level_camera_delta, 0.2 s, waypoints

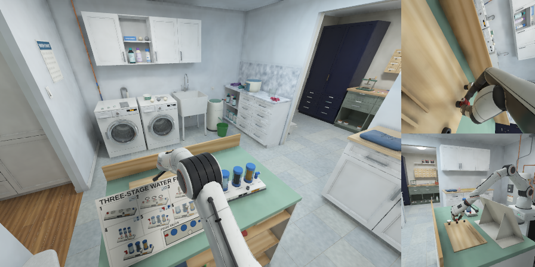R -117 732 779, 50 85 19, -42 4 91, 2, tips 21 49 176, 23 81 178, 9 62 94, -14 58 84, -30 58 76. Base. Camera 1644, 0 48 88, 100 0 0

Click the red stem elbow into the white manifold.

R500490500500500500498t502517494i502484494m500500497r500501497l500501498 B500500500
